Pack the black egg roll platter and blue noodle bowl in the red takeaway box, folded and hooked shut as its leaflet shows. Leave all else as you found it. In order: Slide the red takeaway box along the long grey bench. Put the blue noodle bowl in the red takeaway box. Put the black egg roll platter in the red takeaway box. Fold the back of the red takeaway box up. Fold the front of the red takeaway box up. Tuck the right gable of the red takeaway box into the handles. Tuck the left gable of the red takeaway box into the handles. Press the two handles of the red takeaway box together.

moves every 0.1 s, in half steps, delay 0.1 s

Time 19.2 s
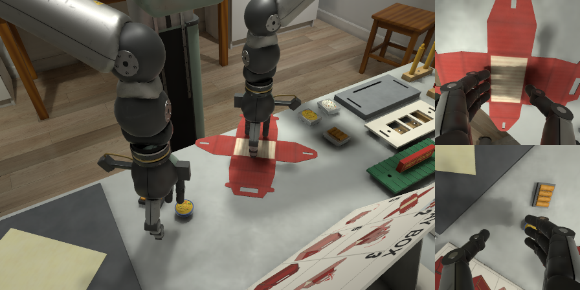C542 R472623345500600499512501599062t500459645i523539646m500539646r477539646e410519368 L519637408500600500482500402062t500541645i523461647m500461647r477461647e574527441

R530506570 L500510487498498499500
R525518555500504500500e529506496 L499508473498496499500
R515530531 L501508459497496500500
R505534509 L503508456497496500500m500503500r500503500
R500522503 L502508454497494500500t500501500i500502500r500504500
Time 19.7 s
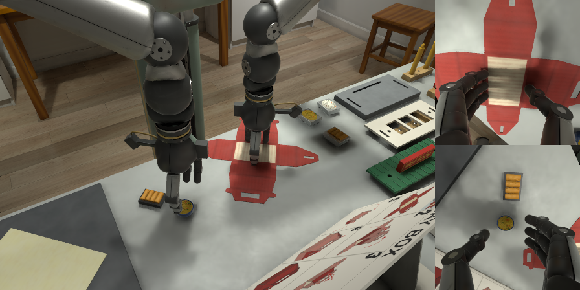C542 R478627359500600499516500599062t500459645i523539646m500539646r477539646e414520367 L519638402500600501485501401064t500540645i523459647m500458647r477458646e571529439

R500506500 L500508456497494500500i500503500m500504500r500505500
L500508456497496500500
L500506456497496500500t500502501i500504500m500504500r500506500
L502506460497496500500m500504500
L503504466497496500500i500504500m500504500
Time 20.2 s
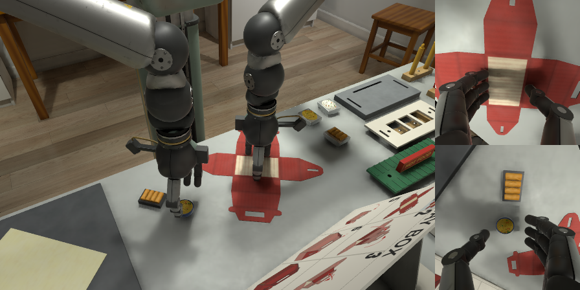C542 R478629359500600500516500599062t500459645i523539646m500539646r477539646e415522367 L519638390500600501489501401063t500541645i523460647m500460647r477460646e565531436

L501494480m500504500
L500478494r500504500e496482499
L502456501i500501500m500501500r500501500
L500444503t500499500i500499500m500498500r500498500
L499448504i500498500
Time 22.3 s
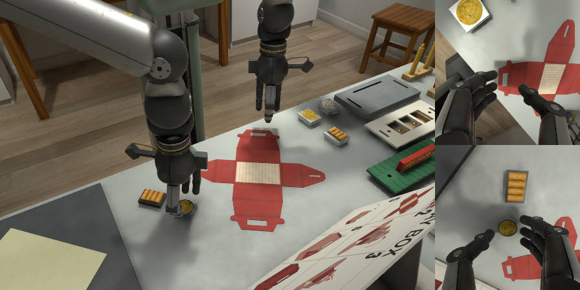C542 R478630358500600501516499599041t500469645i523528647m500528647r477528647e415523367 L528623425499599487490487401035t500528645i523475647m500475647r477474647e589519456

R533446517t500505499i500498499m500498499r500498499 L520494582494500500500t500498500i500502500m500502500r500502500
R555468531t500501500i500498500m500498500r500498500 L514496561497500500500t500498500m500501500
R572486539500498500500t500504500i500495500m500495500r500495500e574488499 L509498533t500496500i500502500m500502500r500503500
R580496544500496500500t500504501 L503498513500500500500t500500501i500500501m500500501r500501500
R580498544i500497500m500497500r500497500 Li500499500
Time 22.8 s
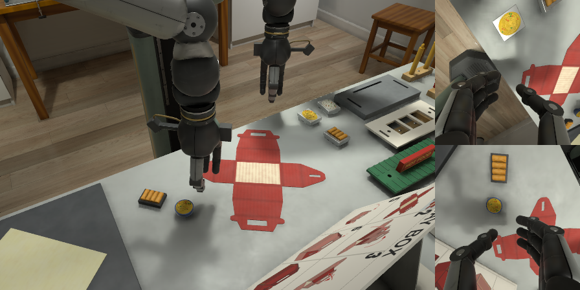C542 R491620365500600500515500599031t500474645i523523646m500523646r477523646e423517367 L532622441498599483491483402029t500523644i523477646m500477646r477477647e597520467

R582498545500498500500t500502500i500499500m500499500r500499500 Li500499500
R578498544500496500500t500506498i500497499m500497499r500497499 Lt500501500
R579498546t500502499i500499500m500499500r500499500 Lm500500499
R578500544498498499500t500504499i500498500m500498500r500498500
R579502543498498499500t500506499i500498500m500498500r500498500e579504524
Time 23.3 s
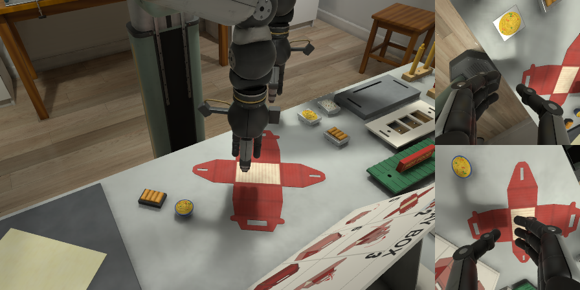C542 R516620378500600500512500599023t500479644i523520646m500520646r477520646e450519371 L532622441498599483491483402030t500525645i523477647m500477647r477478647e597519467

R566512537500498500500t500499501i500501501m500501501r500501501
R551526530500498500500
R527538518
R508540506
R499526502
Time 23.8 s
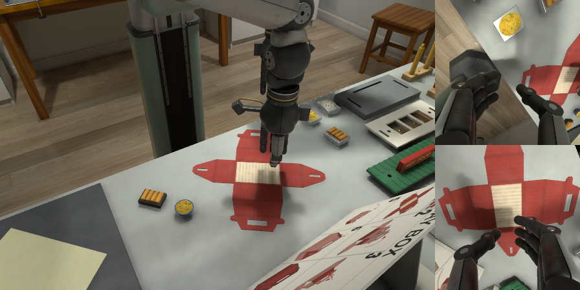C542 R528627384499600500511500599024t500479645i523520647m500520647r477520647e462522375 L532622441498599483491483402030t500525645i523477647m500477646r477478647e597519467

R497508500
hold
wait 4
R497498500
R496498499 L497500500
hold
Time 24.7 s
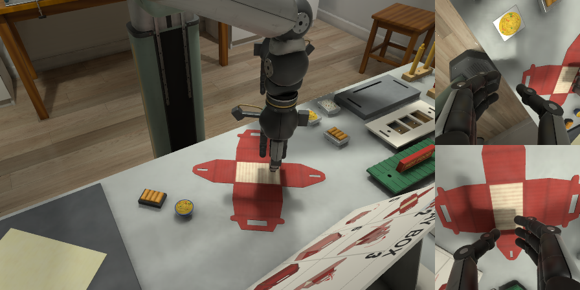C542 R528629384499600500511500599024t500478645i523520647m500520647r477520647e462525375 L532622441498599483491483402030t500525645i523477647m500477646r477478647e597519467

L497498500
hold
hold
R493478499
R482462493t500499500
R456464478t500495500i500504500m500504500r500504500
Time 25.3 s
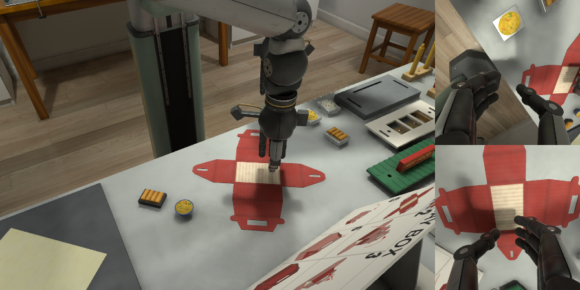C542 R527628383499600500511500599024t500478645i523520647m500520647r477520647e462524375 L532622440498599483491483402030t500525645i523477647m500477646r477478647e597520466

R426480464501502498500t500492500i500508500m500508500r500508500
R410490455t500489500i500511500m500511500r500511500e415486473
R405496454500502500500t500488500i500512500m500512500r500512500e416486479
R407496456500504500500t500487500i500512500m500512500r500512500
R410496455
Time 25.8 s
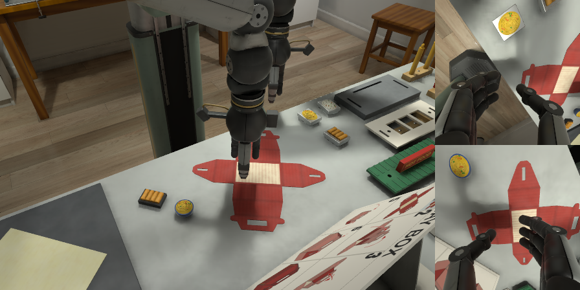C542 R505622373500600500513500599047t500467645i523532647m500532647r477532647e437518368 L532622440498599483491483402030t500525645i523477647m500477646r477478647e597519466

R410496455500502500500
R410498455499504502500
R416506460e431500502
R430516468500502500500e445504503
R459530481
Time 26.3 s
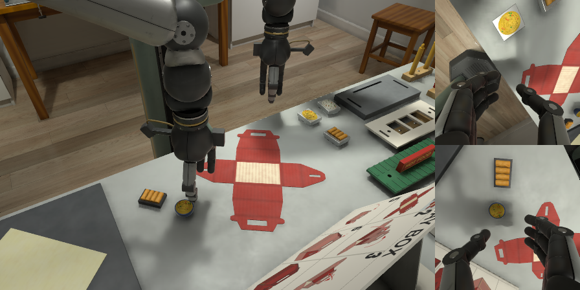C542 R484623361500600500515500599061t500460645i523538647m500538647r477538647e418518367 L532622440498599483491483402030t500525645i523477647m500477646r477478647e597520467

R485536493
R499526502
hold
R500498503
hold
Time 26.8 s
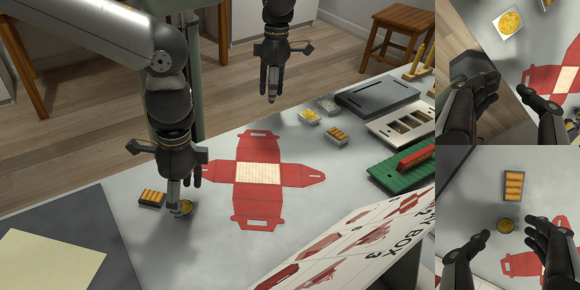C542 R478629359500600500516500599061t500460645i523538647m500538647r477538647e414522367 L532622440498599483491483402030t500525645i523477647m500477646r477478647e597520467

hold
hold
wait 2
R500498503
R502498504
hold
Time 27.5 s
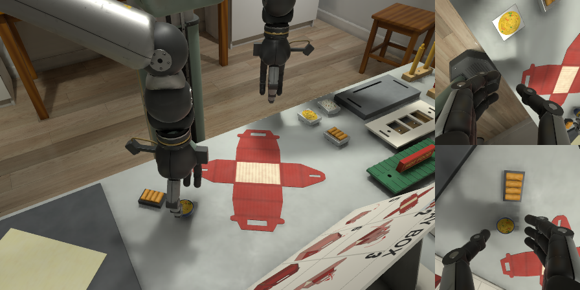C542 R478629359500600500516500599061t500460645i523538647m500538647r477538647e414521367 L532622440498599483491483402030t500525645i523477647m500477646r477478647e597520466

hold
hold
R497512497t500504500i500496500m500496500r500496500
R497524495500502500500t500502500i500499500m500499500r500499500
R498530496t500506499i500497499m500497499r500497499
R498528499t500502500i500498500m500498500r500498500
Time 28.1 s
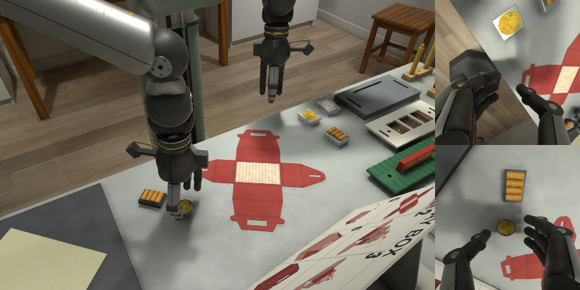C542 R478633358500600500517500599057t500462645i523537647m500537647r477537647e415524366 L532622440498599483491483402030t500525645i523477647m500477646r477478647e597520466

R499518502
Rt500504500i500497500m500497500r500497500
Rt500501500i500499500m500499500r500499500
Rt500504499i500498499m500498499r500498499
Rt500501500i500498500m500498500r500498500
Rt500504500i500495500m500495500r500495500
Rt500507500i500492500m500492500r500492500
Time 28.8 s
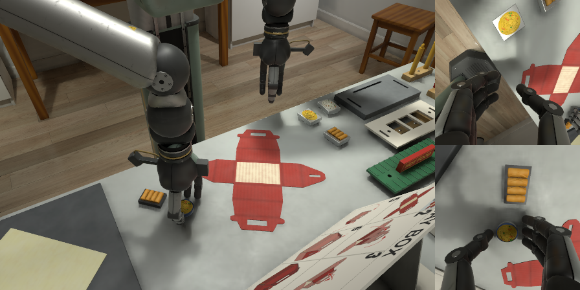C542 R478636358500600500516500599049t500466644i523533647m500533647r477533647e416526366 L532622440498599483491483402030t500525645i523477647m500477646r477478647e597520466

Rt500510500i500490500m500490500r500490500
Rt500501500i500499500m500499500r500499500
Rt500504499i500498499m500498499r500498499
Rt500506498i500498499m500496499r500498499
R499494502t500508498
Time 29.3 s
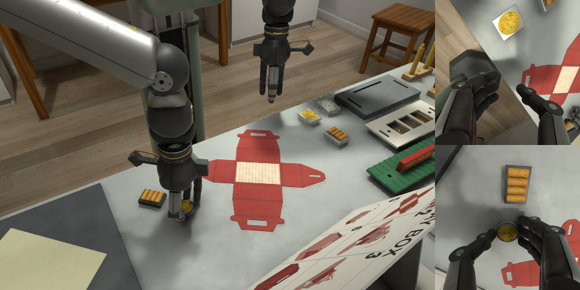C542 R478636358500600500517500599038t500471645i523526647m500527647r477526647e416526366 L532622440498599483491483402030t500525645i523477647m500477646r477478647e597520466

R499476502t500508498i500497499m500495499r500497499
R500456503i500497500m500493499r500497500
R502440504499500502500t500506499
R509434508m500492498e509462505
R531448519i500498500m500491498r500498500
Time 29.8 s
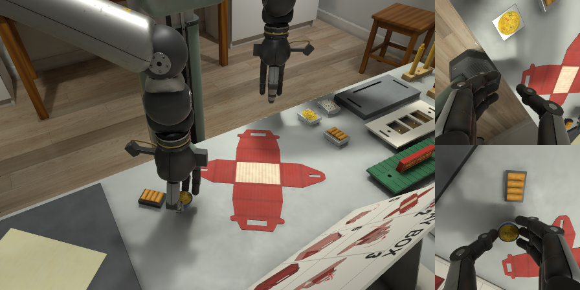C542 R478628358500600500516500599035t500475644i523522646m500528647r477522646e414521367 L532622440498599483491483402030t500525645i523477647m500477646r477478647e597520466

R555468531500498500500t500506499m500490498
R573484541502496501500
R579494543
R580498544500498500500
R580500544e584502508
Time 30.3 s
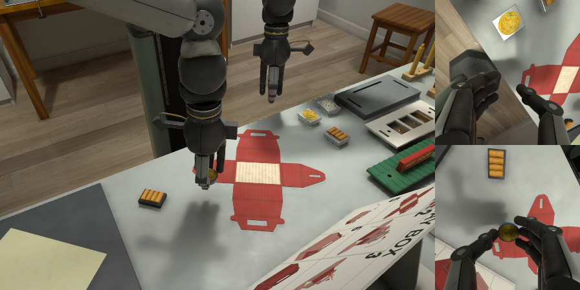C542 R494620366499600500515500599035t500475644i523520646m500527647r477520646e428517367 L532622440498599483491483402030t500525645i523477647m500477646r477478647e597520466

R579498546498496499500e585498514
R579498546
R579498543
R579502543501498498500
R567514538501496498500
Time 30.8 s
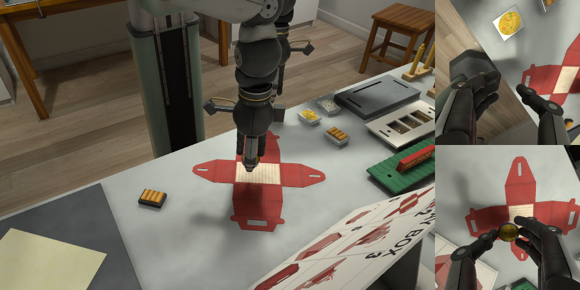C542 R516620378499600500512500599035t500475644i523520646m500527647r477520646e450518371 L532622440498599483491483402030t500525645i523477647m500477646r477478647e597519466

R551526530
R527536518
R508540506
R497526500
R496508499
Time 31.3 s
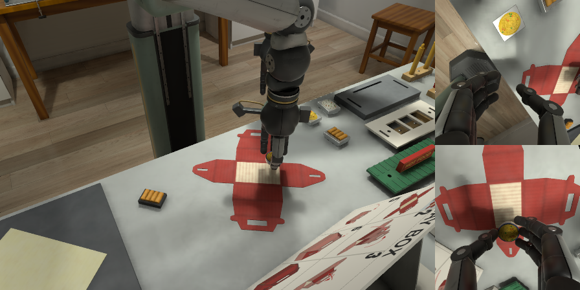C542 R528628384500600501511499599035t500475644i523520646m500527647r477520646e463524375 L532622441498599483491483402030t500525645i523477647m500477646r477478647e597519466

hold
R497498503
hold
hold
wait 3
R496498499
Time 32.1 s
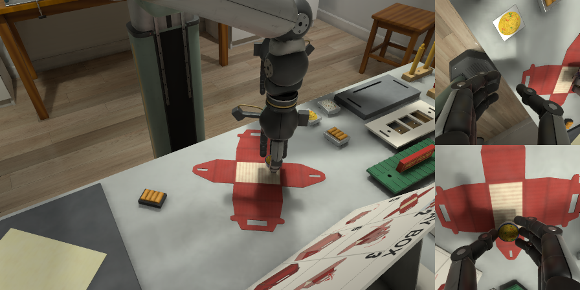C542 R528629384500600500511500599035t500475644i523520646m500527647r477520646e462525375 L532622440498599483491483402030t500525645i523477647m500477646r477478647e597519466

hold
hold
hold
R496512505
R495524506497500500500
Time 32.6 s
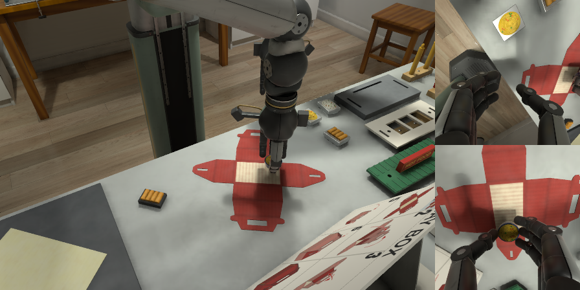C542 R527629384500600500511500599035t500475644i523520646m500527647r477520646e462525375 L532622440498599483491483402030t500525645i523477647m500477646r477478647e597519466

R496528505e513510506
R499524502t500505499i500499500m500492498r500499500e509508502
R499514502t500502500m500497500e503510500
Rt500499500i500501500m500501500r500501500
hold
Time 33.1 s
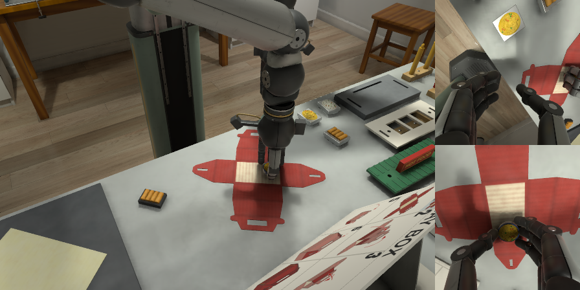C542 R527636384500600499511501599035t500475645i523520646m500527647r477520646e464528375 L532622440498599483491483402030t500525645i523477647m500477646r477478647e597519466

Rt500499500i500502500m500501500r500502500
Rt500499500i500502500m500501500r500502500
Rt500497500i500504500m500503500r500504500
Rt500494500i500509501m500505500r500509501
Rt500494500
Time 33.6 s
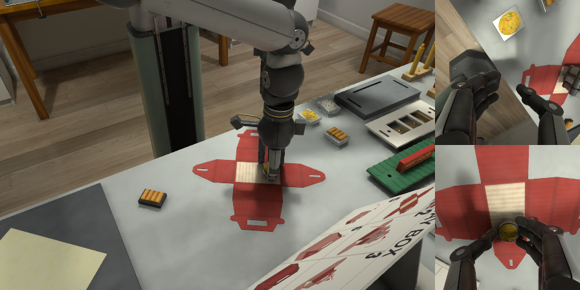C542 R527636384500600499511501599039t500473645i523522646m500530647r477522646e463528375 L532622440498599483491483402030t500525645i523477647m500477646r477478647e597519466

Ri500507501m500502500r500507501
Rm500499499
hold
R499494502
R499476502
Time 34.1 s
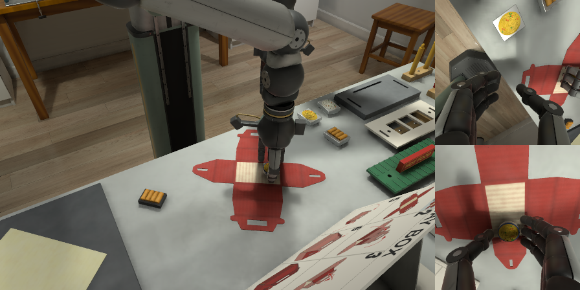C542 R527636384500600499511501599047t500467645i523531647m500532646r477531647e463528375 L532622440498599483491483402030t500525645i523477647m500477646r477478647e597519466

R494456500t500498500i500502500m500501500r500502500
R478444495500502500500t500495500i500506500m500505500r500506500
R459442489500504500500t500494500
R430458480500506500500
R408482475502506501500t500497500
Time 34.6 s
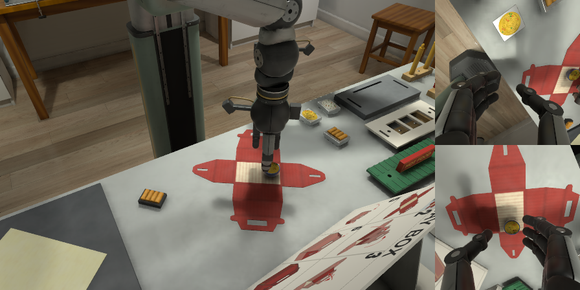C542 R521623383500600499513501599054t500463645i523535647m500535646r477535647e457521373 L532622441498599483491483402030t500525645i523477647m500477646r477478647e597519466

R403494473502506501500e410488477
R398496472500508500500e408488482
R400496473500508500500
R404496474500508500500
R404498474502508501500
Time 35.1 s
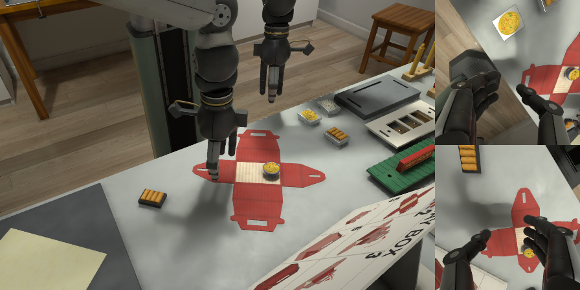C542 R492622374500600499520501598057t500462645i523536647m500536646r477536647e426518367 L532622440498599483491483402030t500525645i523477647m500477646r477478647e597519467

R403496473502508501500
R403496473500506500500
R406498475499506502500e412502515
R414506478499508502500e421502517
R425516481e436510517
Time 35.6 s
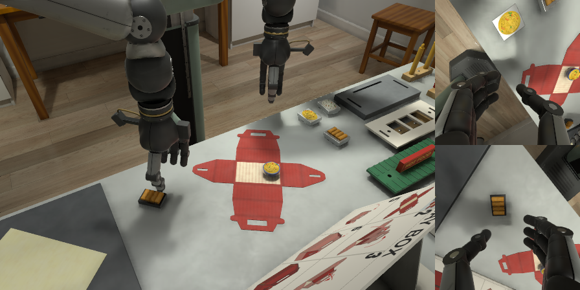C542 R466622367500600499527501596057t500462645i523536647m500536646r477536647e400519370 L532622440498599483491483402030t500525645i523477647m500477646r477478647e597519467

R454530490502504501500
R483536496
R498524499
R502508501
hold
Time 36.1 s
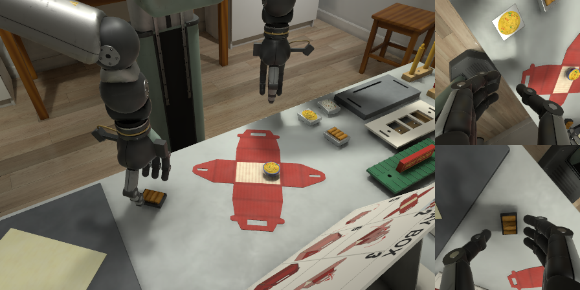C542 R460629365500600500529500596057t500462645i523536647m500536646r477536647e396523371 L532622440498599483491483402030t500525645i523477647m500477646r477478647e597520466

hold
hold
hold
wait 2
R502498504
hold
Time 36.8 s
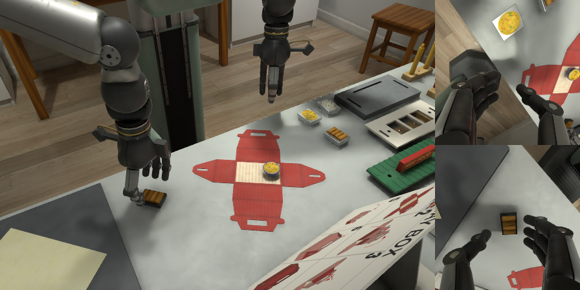C542 R460629365500600500529500596057t500462645i523536647m500536646r477536647e396523371 L532622440499599483491483402030t500525645i523477647m500477646r477478647e597520466

hold
R502498501
hold
R500498503
R499504504t500503500i500496500m500497500r500496500
R500516506498502499500t500502500i500499500m500499500r500499500
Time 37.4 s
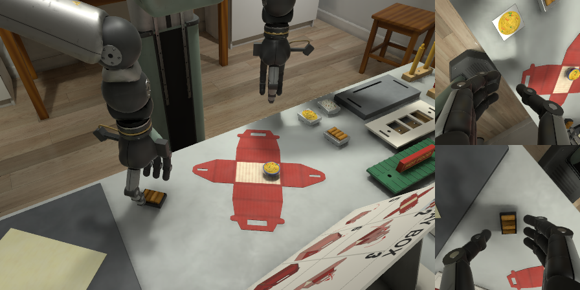C542 R460629365500600500529500596057t500462645i523536647m500536646r477536647e396523371 L532622440498599483491483402030t500525645i523477647m500477646r477478647e597520466

R502522504t500506499i500497499m500497500r500497499
R502522501t500502500i500498500r500498500
R500524503t500502500m500499500
R500522503t500505500i500497500m500497500r500497500
R500516503t500501500i500499500m500500501r500499500
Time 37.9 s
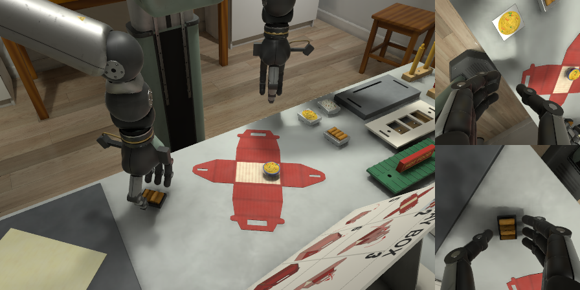C542 R460635366500600500530500596051t500465644i523533647m500534646r477533647e397526370 L532622440498599483491483402030t500525645i523477647m500477646r477478647e597520466

Rt500504500i500498500m500498500r500498500
Rt500499500i500501500m500499500r500501500
Rt500501500i500499500m500498500r500499500
Rt500504500i500495500m500495500r500495500
Rt500508500i500492500m500492500r500492500
Rt500511500i500489500m500490500r500489500
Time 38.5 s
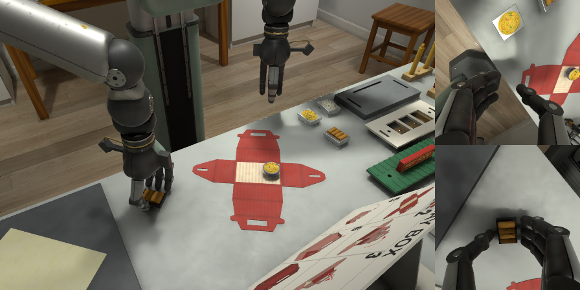C542 R460637366500600500530500595041t500470645i523528646m500529647r477528646e398527370 L532622440498599483491483402030t500525645i523477647m500477646r477478647e597520466

Rt500501500i500499500m500499500r500499500
Rt500504499i500498499m500498499r500498499
Rt500507498i500497499m500497499r500497499
Rt500508498
R499494502i500496499m500496499r500496499
R499476502t500507498i500496499m500496499r500496499
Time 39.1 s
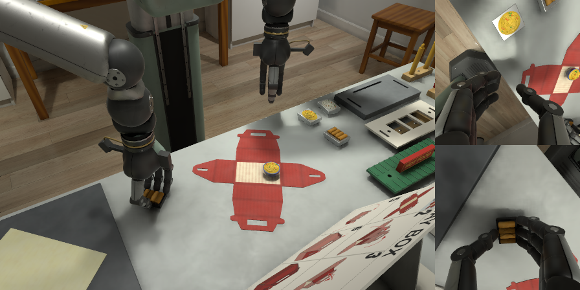C542 R460637366500600499530500596030t500476644i523524646m500524646r477524646e397527370 L532622440498599483491483402030t500525645i523477647m500477646r477478647e597520466

R500456503t500504500i500497500m500497500r500497500
R503438503t500503500e495464506
R507432504e503460505
R532444514500496500500t500504499i500497499m500497499r500497499e527472496
R560462525500494500500
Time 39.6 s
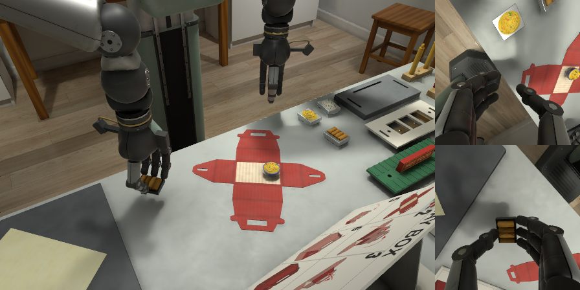C542 R462623366501600499529500596029t500476645i523523647m500523646r477523647e395520371 L532622440499599483491483402030t500525645i523477647m500477646r477478647e597520467

R576484530500492503500t500506498i500496499m500496499r500496499
R587494534500490503500t500507498
R590498536500490500500t500508497i500496499r500496499
R590498536500490497500m500496499e596494495
R590498536500490497500t500508498
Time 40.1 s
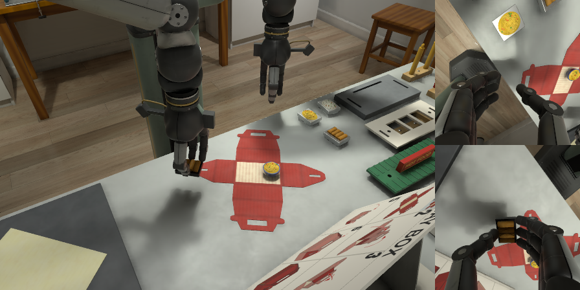C542 R487620375500600500520500598028t500477644i523522646m500523646r477523646e421517367 L532622440498599483491483402030t500525645i523477647m500477646r477478647e597520466

R587498534500492500500
R585500535500492500500
R584502534500492500500
R571516528498492499500
R550532521498494499500
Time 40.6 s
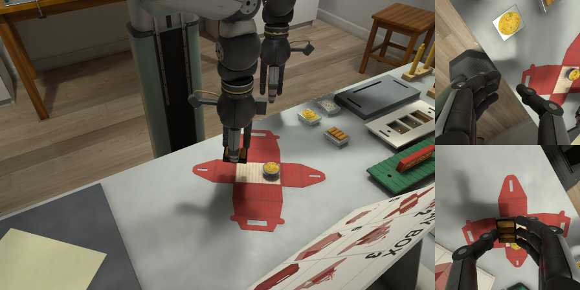C542 R510622384500600499512501599028t500477645i523522646m500523646r477523646e445519370 L532622440498599483491483402030t500525645i523477647m500477646r477478647e597519466

R527542512
R507542504501498498500
R499526502e507512501
hold
R499498502
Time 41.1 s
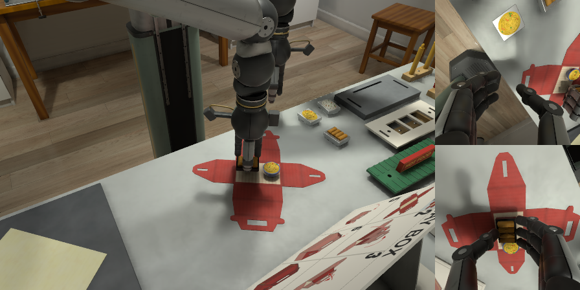C542 R513630385500600500510500599028t500477645i523522646m500523646r477523646e451524370 L532622440498599483491483402030t500525645i523477647m500477646r477478647e597519466

hold
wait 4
R497498500
hold
R497498500
hold
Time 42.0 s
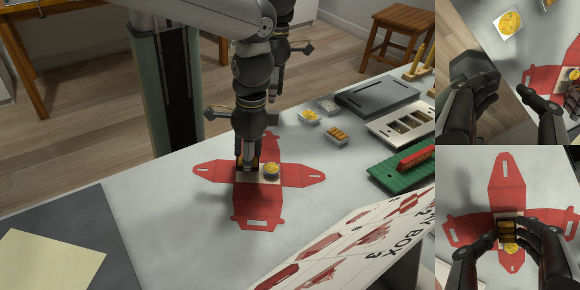C542 R513630385500600500510500599028t500477645i523522646m500523646r477523646e450523370 L532622440498599483491483402030t500525645i523477647m500477646r477478647e597519466

hold
R502512504t500510497i500494499m500494499r500494499
R505526507t500518493i500490497m500490497r500490497
R503530505t500524490i500487496m500487496r500487496
R502526504500502500500t500517493i500491497m500491497r500490497
R499518504t500496502i500503501m500502501r500502501
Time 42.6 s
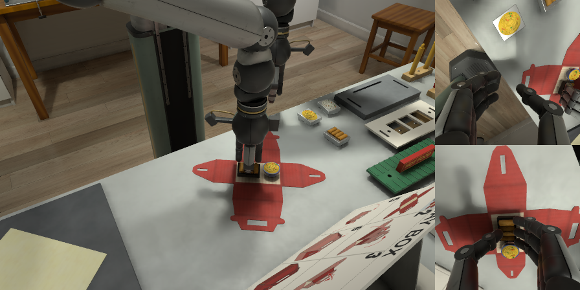C542 R514634386500600500511500599013t500486641i523516644m500517645r477517645e452526371 L532622440498599483491483402030t500525645i523477647m500477646r477478647e597519466

Rt500490503i500507502m500506502r500506502
Rt500489504r500507502
Rt500489504i500508503m500506502
Rt500489504i500505501m500504500r500504500
Rt500485504i500505500m500505500r500505500
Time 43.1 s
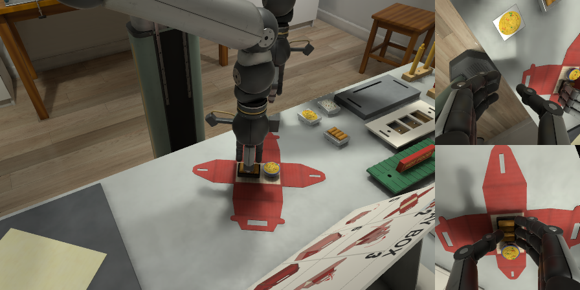C542 R514635386500600499512501599019t500485640i523522646m500522646r477522646e452527371 L532622441498599483491483402030t500525645i523477647m500477646r477478647e597520466

Rt500479505i500507500m500507500r500507500
Rt500476505
Rt500474506
Rt500476505m500502500r500502500
Rt500489502
